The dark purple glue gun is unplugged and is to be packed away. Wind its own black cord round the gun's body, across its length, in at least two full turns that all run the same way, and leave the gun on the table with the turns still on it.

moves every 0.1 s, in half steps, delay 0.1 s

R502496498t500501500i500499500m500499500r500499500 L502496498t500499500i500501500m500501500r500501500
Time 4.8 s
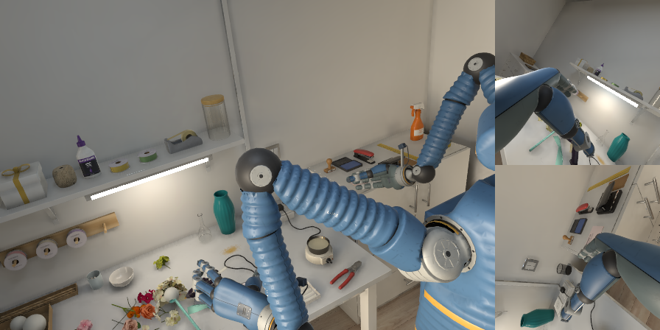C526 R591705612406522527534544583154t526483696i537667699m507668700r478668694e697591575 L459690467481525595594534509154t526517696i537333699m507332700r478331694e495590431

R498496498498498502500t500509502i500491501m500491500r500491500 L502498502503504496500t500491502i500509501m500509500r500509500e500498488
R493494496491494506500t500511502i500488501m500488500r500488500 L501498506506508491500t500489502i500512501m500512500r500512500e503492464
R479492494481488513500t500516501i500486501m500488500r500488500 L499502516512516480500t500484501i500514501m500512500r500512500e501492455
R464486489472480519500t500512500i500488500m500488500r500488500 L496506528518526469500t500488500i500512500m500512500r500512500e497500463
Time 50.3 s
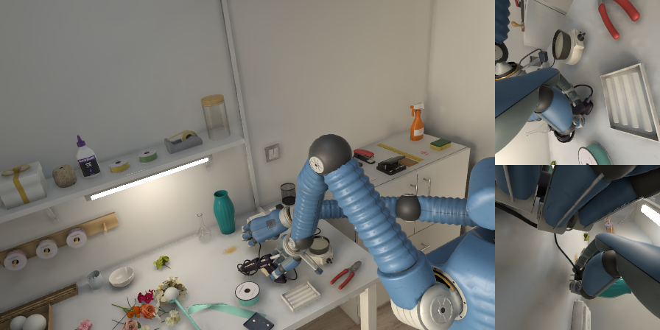C526 R474757593468573560407487466028t527547698i537600699m507603699r478597694e633712557 L492759538432573509462476411025t527450697i537397700m507403700r478409693e547600465

R529416500493502494500 L501466504514502542500e593518594
R530414504 L496460511514504544500
R531412508496502497500 L491456516516504544500
R532410513498504500500 L488454520515506546500
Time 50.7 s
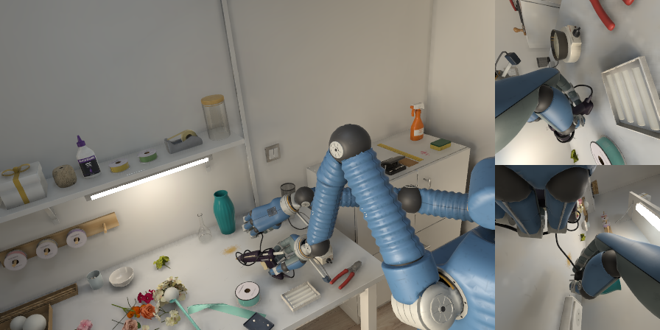C526 R479744593470576558406489467028t527547698i537600699m507603699r478597694e635705561 L491753539418554516466476409025t527450697i537397700m507403700r478409693e562602479

R533410517498504500500 L485450525515506546500
R534410523498504500500 L481450533517506546500e547558589
R536412532498504500500 L481448545517508546500e508556571
R537414540498504500500 L479446555519508547500e487556565
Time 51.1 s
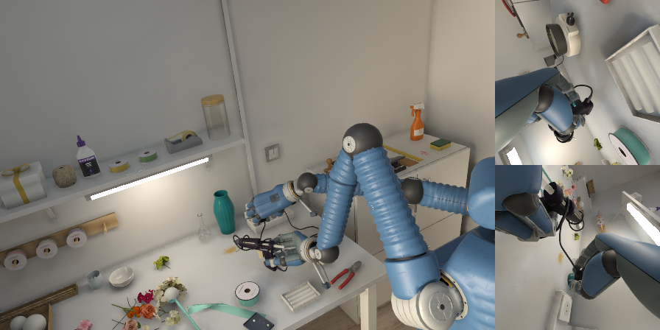C526 R483731596471576558406489468028t527547698i537600699m507603699r478597694e638700564 L488745543409533523468477408025t527450697i537397700m507403700r478409693e570607489

R538414546496504501500 L479442563519510547500e472556556
R543414551496506501500 L480440569520510545500e460554549
R552414553496508501500 L487436575520512543500e465554544
R562412555493512503500 L492428580522514541500e480554547
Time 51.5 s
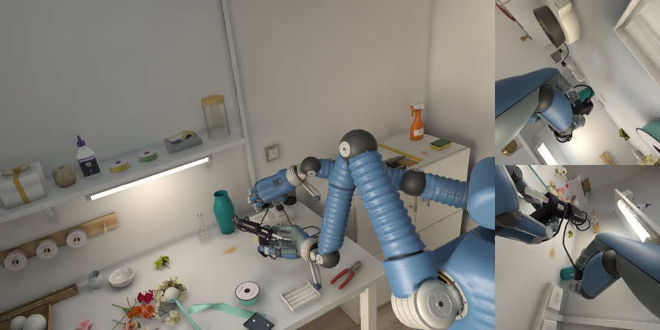C526 R490716605472577557405487471028t527547698i537600699m507603699r478597694e642691569 L483733555405502531469479407025t527450697i537397700m507403700r478409693e566617499

R574410556493516503500 L505422587522518541500e495554546
R584408558491518504500 L514416591524518542500e477544532
R592408557489520502500 L520412592525520540500e474538525
R594412558487520502500 L522410592525518538500e482538527
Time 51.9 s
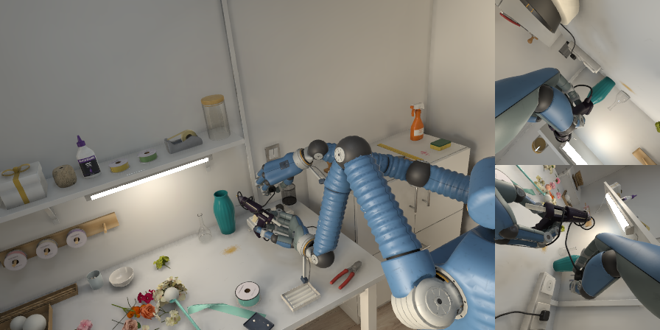C526 R502702614475579556403484480028t527547698i537600699m507603699r478596694e651685575 L484719571411476538465484408025t527450697i537397700m507403700r478410692e564624504

R595414556487520502500 L528408593525520536500
R593418554487520504500 L534408595524522533500e506538532
R592422551487520504500 L539410591524522531500e480528516
R586428548487520504500 L536412585523520529500e473524511
